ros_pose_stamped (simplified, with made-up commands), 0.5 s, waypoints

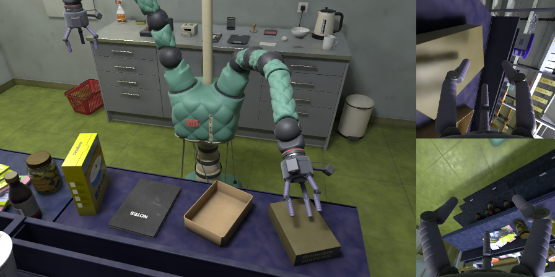R 376 -435 322, 0 0 -100, 0 100 0, 102. L 903 438 105, 84 24 -49, 27 59 76, 67. Camera 1507 288 743, -80 -15 -57, -18 98 -1
right_pose: {position: {x: 0.3755, y: -0.4353, z: 0.3220}, orientation: {x: 0.000, y: -1.000, z: 0.000, w: 0.001}}
right_gripper: {position: 0.1019}
left_pose: {position: {x: 0.9031, y: 0.4377, z: 0.1047}, orientation: {x: 0.324, y: 0.801, z: 0.313, w: 0.396}}
left_gripper: {position: 0.0666}

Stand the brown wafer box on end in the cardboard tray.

right_pose: {position: {x: 0.3755, y: -0.4353, z: 0.3220}, orientation: {x: 0.000, y: -1.000, z: 0.000, w: 0.000}}
right_gripper: {position: 0.1020}
left_pose: {position: {x: 0.9199, y: 0.4362, z: 0.0864}, orientation: {x: 0.531, y: 0.650, z: 0.422, w: 0.343}}
